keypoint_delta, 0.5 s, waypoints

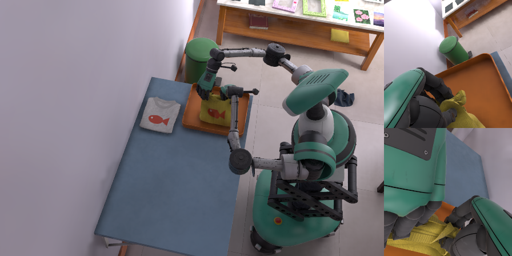R 138 1579 1326, 0 100 0, -45 0 -89, 4, tips 16 40 123, 21 60 126, 4 59 126, -13 53 122, -28 55 109. L 253 1577 1298, 0 100 0, 6 0 -100, 7, tips 15 -38 122, 22 -61 125, 4 -60 125, -13 -57 122, -27 -58 109. Base. Camera 1705, 3 81 58, 100 -4 0

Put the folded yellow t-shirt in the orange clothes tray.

R503536516498500497502500505t502519492i499487495m500493497r500500500l500500500 L503536515500500508501500494t502484494i499511496m500505498r500500500l500500500 B500500500
